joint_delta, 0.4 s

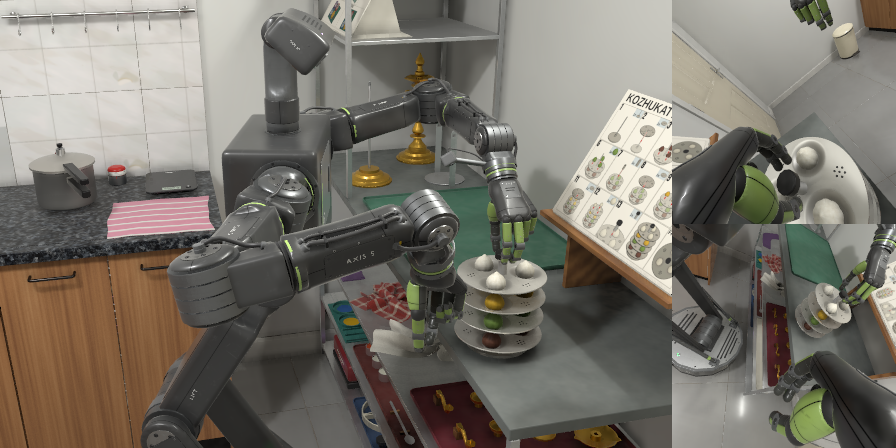R joints 74 100 -60 122 118 -85 -50, 279 -379 223, -7 -22 -97, 26 94 -23, 18, tips 15 31 124, 23 63 126, 6 63 125, -10 40 66, -21 39 60. L joints 101 32 -97 105 100 -48 -2, 444 -12 206, 1 -2 -100, -29 96 -2, 40, tips 15 -19 124, 24 -74 125, 6 -74 125, -10 -39 62, -22 -39 56. Torso joints 455. Base. Camera 238 -1361 800, -8 92 -37, 100 8 -1

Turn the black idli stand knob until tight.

R500500500500500500500499t500501500m500500500r500500500l500500500 L502499506495510492490499t500500500i500500500m500500500r500499503l501500504 B500500500
